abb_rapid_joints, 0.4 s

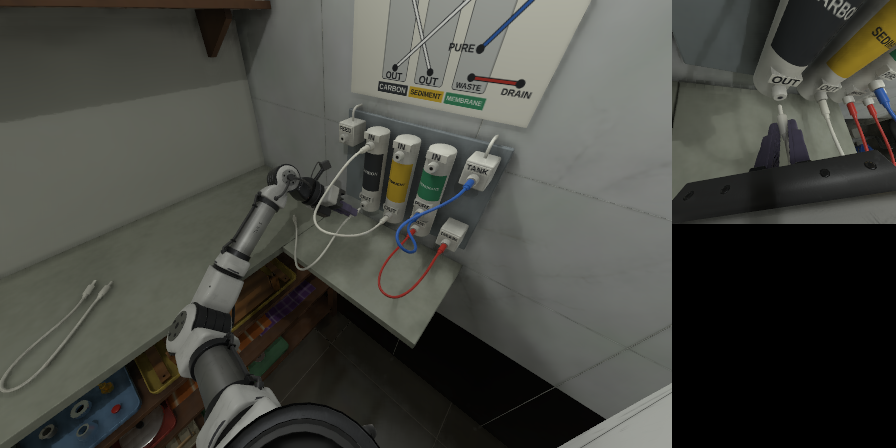R joints -32 64 60 94 -98 -79 -8, 766 -246 113, -5 -79 -61, -70 -41 58, 13. Torso joints 574. Base. Head -19 41. Camera 250 -27 554, 72 -24 -66, -32 -95 0
MoveAbsJ [-32.1,64.3,60.4,94.0,-98.1,-78.8,-7.8], vmax, fine, tool0;
g_MoveTo 12.6;
Set_torso [573.8];
Set_base [0.0,0.0,0.0];
Set_head [-18.6,41.0];

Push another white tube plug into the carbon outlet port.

MoveAbsJ [-30.7,64.8,60.2,93.1,-97.8,-78.4,-8.1], vmax, fine, tool0;
g_MoveTo 0.1;
Set_head [-18.7,41.1];
